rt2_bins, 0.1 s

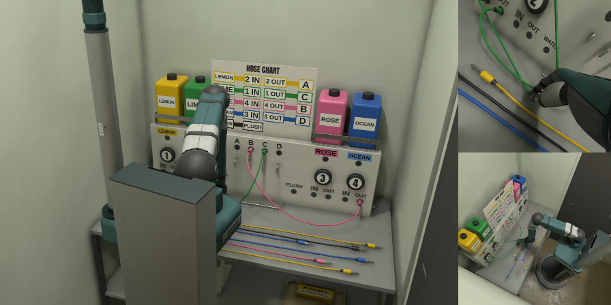R 512 192 29, 3 12 -99, 98 20 5, 0, tips 16 58 120, 19 69 128, 5 47 73. Base. Camera -815 -521 1072, 80 40 -45, 45 -89 1

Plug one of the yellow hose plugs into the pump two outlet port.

0 130 152 134 137 124 129 255 128 128 128 128 128 128 128 128 128 128 128 128
